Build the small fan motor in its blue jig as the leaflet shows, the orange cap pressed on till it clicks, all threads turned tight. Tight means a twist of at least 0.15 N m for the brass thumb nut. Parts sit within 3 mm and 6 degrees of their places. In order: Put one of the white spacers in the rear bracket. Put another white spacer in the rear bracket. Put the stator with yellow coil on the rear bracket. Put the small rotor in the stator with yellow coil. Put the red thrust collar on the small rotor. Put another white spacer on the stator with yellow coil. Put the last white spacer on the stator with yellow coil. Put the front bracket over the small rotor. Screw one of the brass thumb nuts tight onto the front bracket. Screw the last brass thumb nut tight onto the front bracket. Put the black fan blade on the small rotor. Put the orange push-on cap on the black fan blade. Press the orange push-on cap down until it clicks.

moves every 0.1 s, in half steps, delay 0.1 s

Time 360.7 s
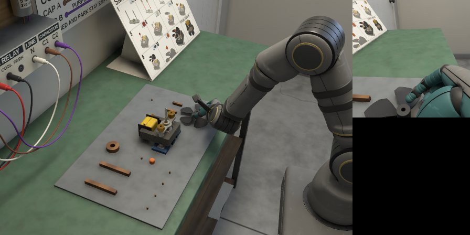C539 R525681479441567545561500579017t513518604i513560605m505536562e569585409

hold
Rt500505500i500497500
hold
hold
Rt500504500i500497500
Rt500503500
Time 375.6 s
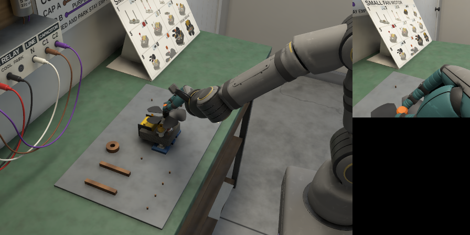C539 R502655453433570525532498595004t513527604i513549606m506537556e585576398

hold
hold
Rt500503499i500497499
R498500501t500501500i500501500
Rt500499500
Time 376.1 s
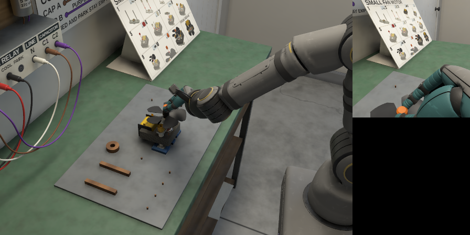C539 R502655453433570525532498595004t513527604i513549606m506537556e585576398

Rt500498500i500502500
Rt500498500i500502500
Rt500497500i499503500
Rt500496500i499506500m500500502
Rt500498500
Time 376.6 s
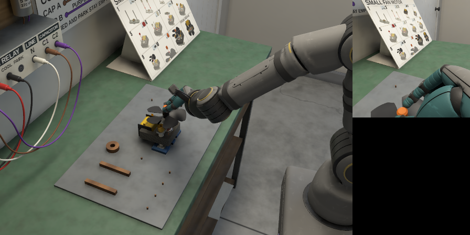C539 R502655453433570525532498595008t513524604i513552606m506537556e585576398

hold
Ri500501500m500500502
R501496502
R501490502
R499484498m499500502
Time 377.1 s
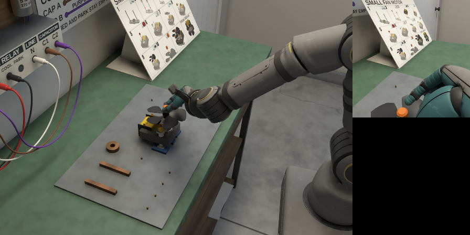C539 R502654453433570525532498595012t513522604i512557606m506537559e585576398

R495480491
R491484484
R490492480m500500502
R491498482
R492504488
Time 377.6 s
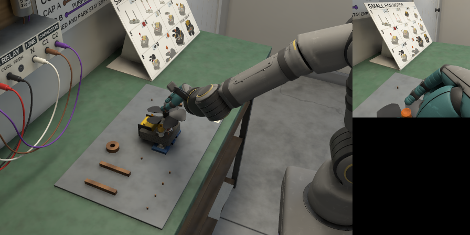C539 R501651450433570525532498595012t513522604i513557606m505537561e587576397

R495506491
R499508496
R499508498
R500508500
R502508499
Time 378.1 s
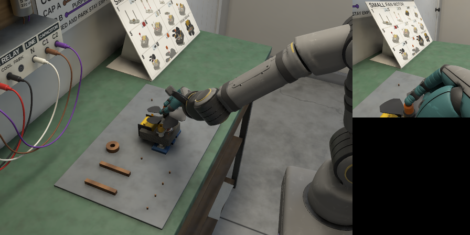C539 R500653448432570525532498595012t513522604i513557606m505537562e586576397

R502510501
R502510501
R502512501i499501500
hold
R500510500
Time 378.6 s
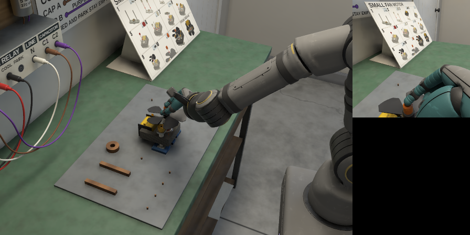C539 R500653448432569525532497595012t513522604i514555605m505537562e586576397

Ri498502500
Ri498503500
hold
R498510501
hold
Ri498503501
Ri497503501
hold
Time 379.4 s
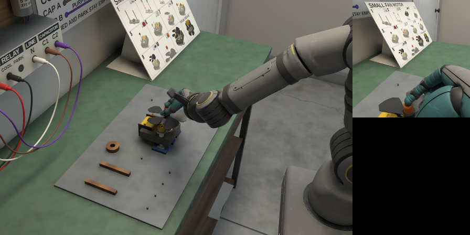C539 R501653448432569525532497595012t513522604i513556605m505537562e586576397

R501502502
R502486501
R514466498
R533446491i499500500
R554434484i500498499
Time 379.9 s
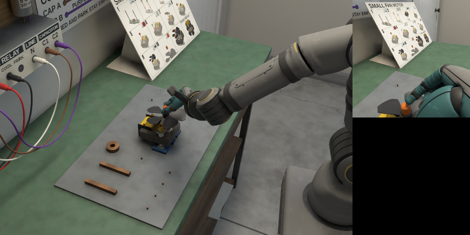C539 R501651448433570525532497595013t513522604i512559606m505537562e588575397

R567430478i501498499
R569434479
R561442481
R548456487
R533470491
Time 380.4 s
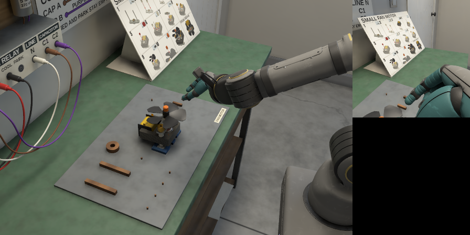C539 R515636443432569525532498595012t513522604i513557605m505537562e610574392

R517482495
R506492498
hold
hold
hold
hold
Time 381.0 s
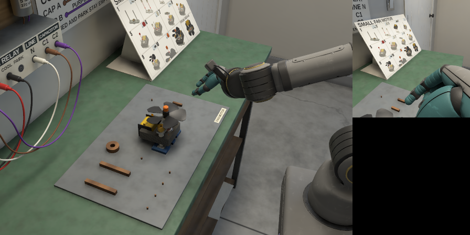C539 R519632442433570525532498595012t513522604i513557605m505537562e617576391

hold
hold
R501500502
hold
hold
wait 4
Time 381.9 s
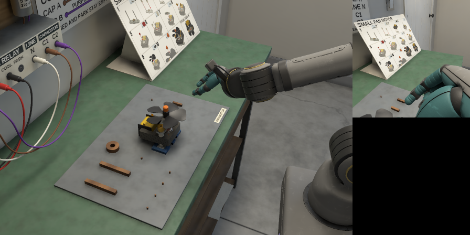C539 R520632442433570525532498595012t513522604i513557605m505537562e617576391

hold
hold
hold
hold
hold
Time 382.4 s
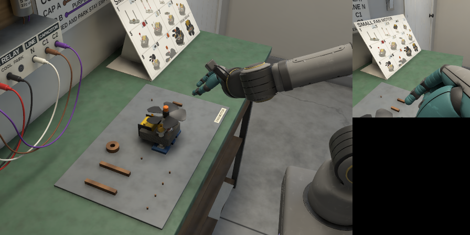C539 R520632442433570525532498595012t513522604i513557605m505537562e617576391

done
